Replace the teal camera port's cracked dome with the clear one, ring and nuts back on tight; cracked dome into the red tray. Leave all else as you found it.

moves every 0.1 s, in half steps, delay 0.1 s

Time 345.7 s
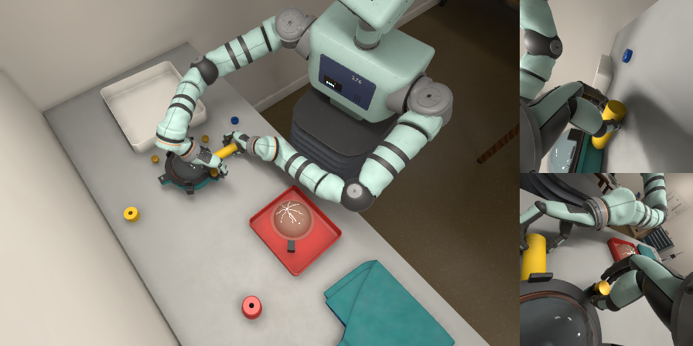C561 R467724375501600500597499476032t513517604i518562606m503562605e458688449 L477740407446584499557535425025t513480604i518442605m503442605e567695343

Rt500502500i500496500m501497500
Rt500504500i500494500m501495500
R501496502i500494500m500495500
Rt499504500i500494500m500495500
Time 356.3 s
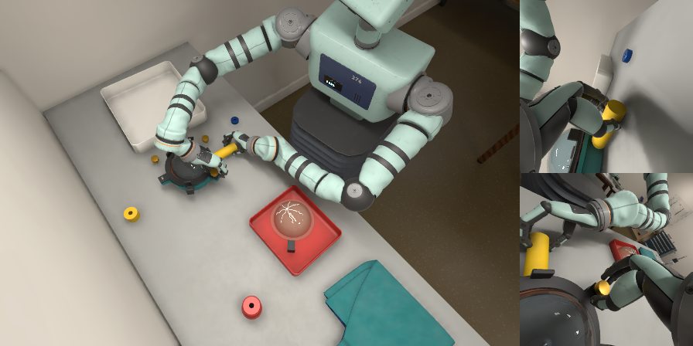C561 R467724376501600499598499481033t513517604i518562605m503562605e458687448 L477740407446584499557535425025t513480604i518442605m504442605e567695343

Rt500503500i500498500m501497500
Rt500505500i500496500m501495500
R503496501i500496500m500495500
Rt500504500i500496500m500495500
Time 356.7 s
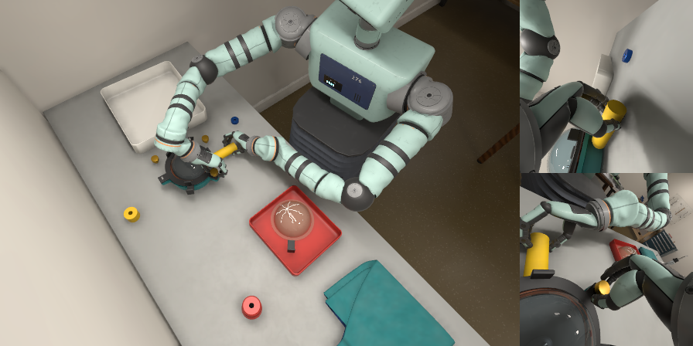C561 R467724376500600499598500481027t513520604i518559605m504559605e458687448 L477740407446584499557535425025t513480604i518442605m504442605e568695343

Rt500504500i500496500m500495500
Rt500504500i500496500m500495500
Rt500499500i500496500m500500499
Rt500505499i500498500m500498499
Rt501514496i499493498m500495498
Rt502522493i499488496m500492497
Rt501516495i499490497m500493498
Rt501516495i500490497m501492498
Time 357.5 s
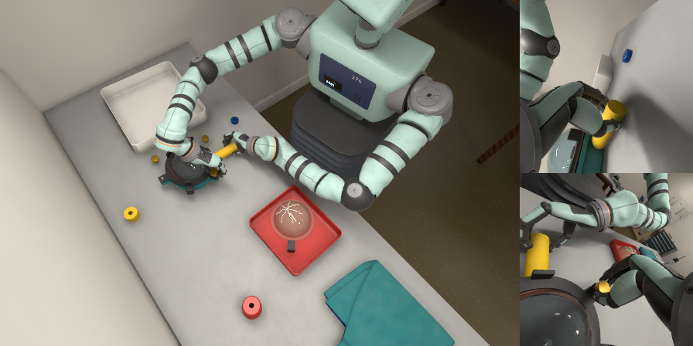C561 R467724376500600500598500481019t513524604i518555605m503555605e458687448 L477740407446584499557535425025t513480604i518442605m504442605e567695343

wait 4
R503498501500506500500
R503498501500548500500
R503498501503592501500
R502498503500610500500t502519494i499489496m500492497e487522584
